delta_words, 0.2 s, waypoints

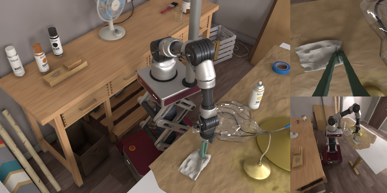R 268 1323 928, 0 100 0, 65 0 76, 2. Camera 2111, -2 69 72, 100 3 0

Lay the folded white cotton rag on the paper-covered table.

R right 0 open 25
